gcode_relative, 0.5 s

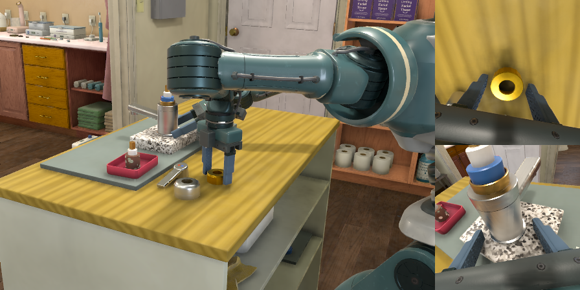R 601 266 57, 40 80 -43, 89 -45 0, 81. L 344 312 19, 1 1 -100, -100 -4 -1, 64. Base. Camera -461 952 442, 74 -59 -32, -61 -79 3

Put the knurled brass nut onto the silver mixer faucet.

T2 G91 G1 X0.2 Y0.0 Z-1.0 A-0.4 B0.2 C-0.4 S24.4
